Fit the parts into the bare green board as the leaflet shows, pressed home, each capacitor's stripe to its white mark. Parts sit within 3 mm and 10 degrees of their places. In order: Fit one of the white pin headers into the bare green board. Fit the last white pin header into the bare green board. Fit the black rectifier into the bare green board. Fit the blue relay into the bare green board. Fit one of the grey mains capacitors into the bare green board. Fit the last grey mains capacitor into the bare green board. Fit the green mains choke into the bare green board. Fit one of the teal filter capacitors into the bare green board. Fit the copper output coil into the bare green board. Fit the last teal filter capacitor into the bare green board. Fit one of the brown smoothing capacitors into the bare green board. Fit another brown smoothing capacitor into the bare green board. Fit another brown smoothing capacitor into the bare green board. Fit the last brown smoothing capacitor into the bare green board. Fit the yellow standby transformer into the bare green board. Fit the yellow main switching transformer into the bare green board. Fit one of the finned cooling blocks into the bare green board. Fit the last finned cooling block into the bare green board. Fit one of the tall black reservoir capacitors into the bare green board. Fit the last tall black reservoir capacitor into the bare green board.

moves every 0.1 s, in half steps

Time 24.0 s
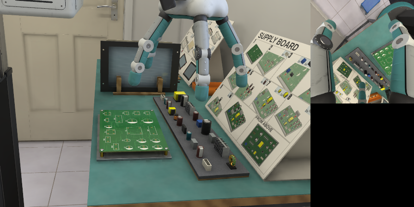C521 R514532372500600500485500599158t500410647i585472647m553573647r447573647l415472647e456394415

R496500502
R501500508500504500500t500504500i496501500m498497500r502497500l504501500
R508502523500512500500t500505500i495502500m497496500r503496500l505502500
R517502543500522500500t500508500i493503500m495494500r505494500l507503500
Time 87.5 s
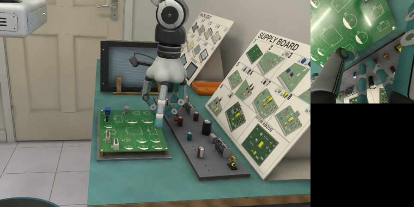C521 R513577439498600500598501518020t500482647i612464630m510514646r490515646l390464632e452431453

R587500445499498498500l497499497
R585502446499496498500l498499498
R580502449
R570502455l497499497
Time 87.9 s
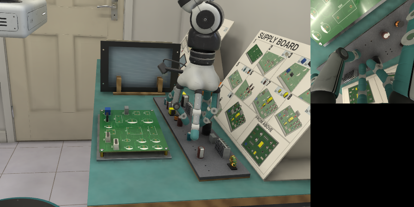C521 R531577428499600500598501520020t500482647i612463629m510514646r490515646l389464631e459442447

R554506465501498497500
R536514477
R517514488499500498500
R505506496
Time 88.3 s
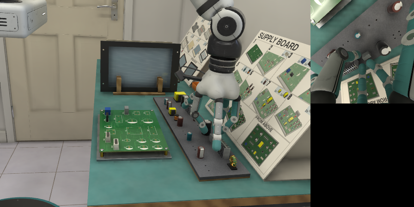C521 R540580422499600501598501520020t500482647i612463629m510514646r490515646l389464631e463450445

hold
hold
hold
R504510509
R510520517
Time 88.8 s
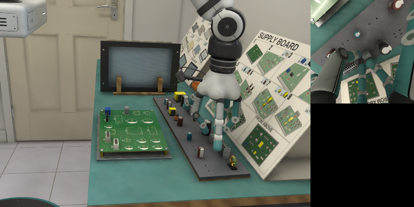C521 R541580423500600500598500520020t500482647i612463629m510514646r490515646l389464631e463450445

R509526516
R503524507
R496518502
R496510500
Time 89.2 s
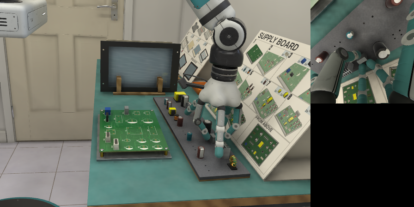C521 R543585425500600500598500520020t500482647i613463629m510514646r490515646l389464631e466454445

R496506500
hold
hold
Rt500502500m500499500r500499500l498499498
Rt500505500m498497500r502496500
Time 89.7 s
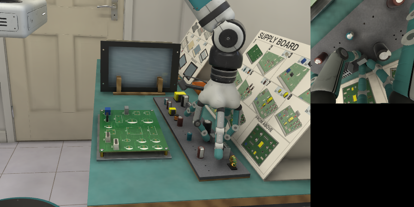C521 R543586425500600500598500520019t500482647i613463629m510514646r490515646l389464631e466454445

hold
Rt500505500m498497500r503496500
Rt500505500m498497500r503496500
Rt500500499m497496501r500499500
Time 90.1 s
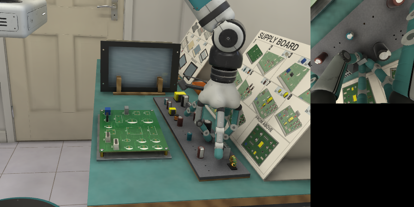C521 R543586425500600500598500520012t500487647i613463629m509512647r492511647l387463629e466454445

Rt500505497m498497498r503496497
Rt500513492i495502504m494492493r507490493l503501502
Rt500521487i494502505m491487489r511485489l506502505
Rt500521486i494502505m490486489r511485488l508503507
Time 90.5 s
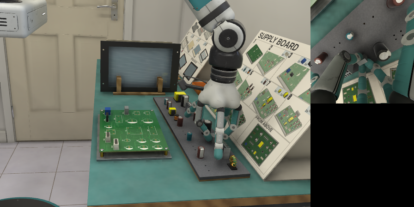C521 R543586425500600500598500520008t500489646i609465632m507511646r493510646l392465633e466454445

R498496501i494502505r510484488l506502505
R498484501i494502505l503501503
R495470502i494502504m491485489l502501501
R484458509i494502504l502501501
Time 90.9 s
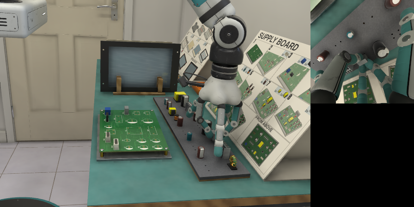C521 R542583425500600500598500520008t500489646i602467638m507510646r494510646l399467639e465452446

R472454521i494502504l503501502
R450466540500502500500i493502504r509484489l505502503
R430484554i493502504l505502503
R421496562500502500500i493502504l504501502
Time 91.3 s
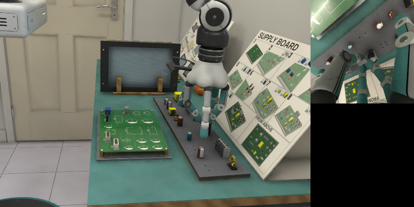C521 R535576431500600500598500519008t500489646i596469642m507510645r494510646l403469641e459440450

R419498563500504500500i494502503l504501502
R419500563501504502500
R419500563l504501502
R421502562501502502500
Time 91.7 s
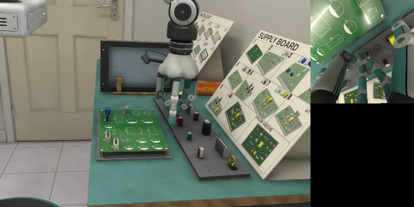C521 R516575446500600500598500517008t500489646i589471645m507510645r494510646l407470644e452430456

R422502561503504501500
R432506553t500519487r508483488l502501501
R444512541
R467522524
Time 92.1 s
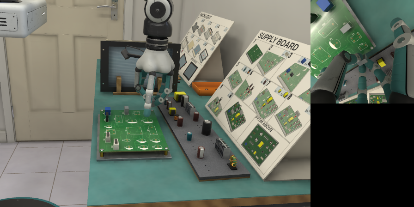C521 R502577458500600501599500516007t500489646i589471645m507510645r493510646l410471645e448425462

R484528509
R495520502
hold
hold
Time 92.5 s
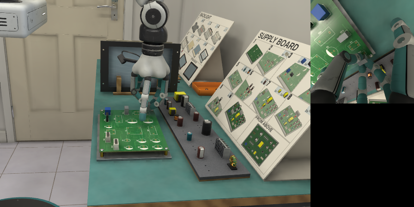C521 R500580459499600501599501516007t500489646i589471645m507510645r493510646l410471645e450427462

hold
R497506497498500501500m492485490r508483489l501500500
R497510497497500499500
R497512499
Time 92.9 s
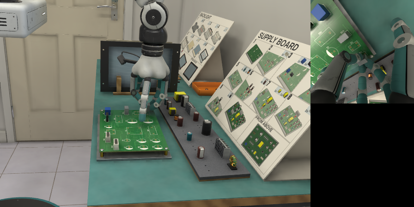C521 R500581459499600500599501516007t500489646i589471645m507510645r493510646l411471645e450427463

R497510499
R497510499
R497512499
hold
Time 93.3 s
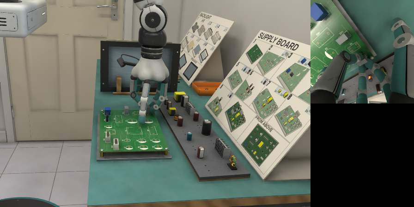C521 R500583459500600500599500516007t500489646i589471645m507510645r493510646l411471645e451428462

hold
R497506499
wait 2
R497512499
R497518499m493485490r507482488
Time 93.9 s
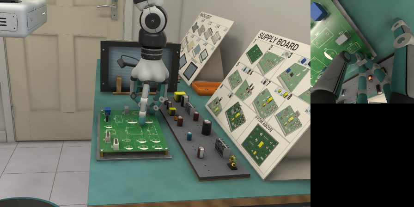C521 R500584459500600500599500516007t500489646i589471645m507510645r494510646l411471645e452429462

R497518499
R497520497t500520487m491487490r510485489
R497516497
R497508499
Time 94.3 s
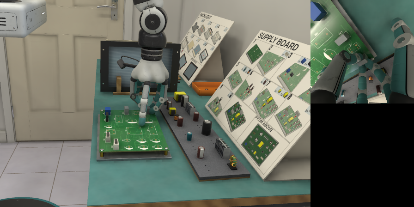C521 R500584459500600500599500516007t500489646i589471645m507510645r494509645l411471645e452429462

R497504499
R497500499
R497500497500500500500
hold
hold
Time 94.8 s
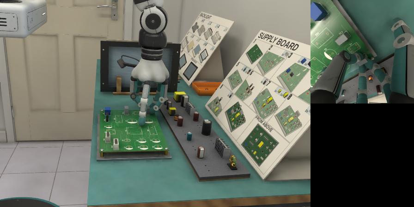C521 R500583459499600499599501516008t500489646i589471645m507511645r494510646l411471645e452429462

Rt500510494m495493495r505492495
Rt500499500m500499500r500499500
Rm500501500r499500500
Rr499500500
R497502499t500500499m500500499r499500499
Rt500499499m501500499r499501499
Rt500498499m501501499r499501499
Rt500498500r499501500
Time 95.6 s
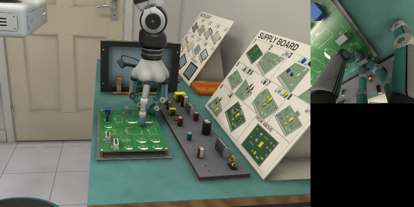C521 R500584459499600500599501516013t500486646i589471645m508512645r493512646l411471645e452429462

R498492496m501502500r498501500
R500474496m501501500r499501500
R511466480i504499498l496499498
R529472456t500499501i512496493m500500501r499501501l487496493
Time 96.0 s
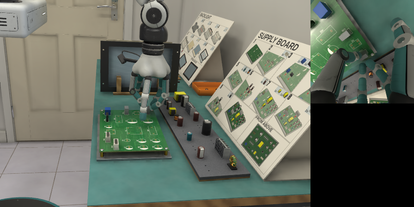C521 R501579457500600499599501516016t500485646i589471645m509514645r491513646l411471645e449426462

R547484433t500498501i513496492m501500502l487496492
R557492417500498500500i513496492l487496492
R559498412i510497493r499500500l488496491
R559500412500498500500i508497494r499500500l489496492
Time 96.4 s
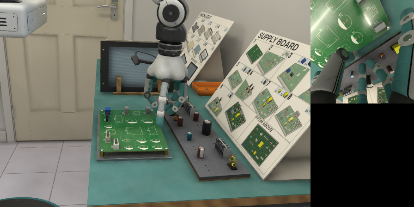C521 R513577441499600500599501517018t500483647i604466636m510514647r490514646l395466636e452430454

R559502412499498498500i507498494
R561502411499498498500i506498495
R561502411499498498500m500501500
R559500412499498498500l499500499
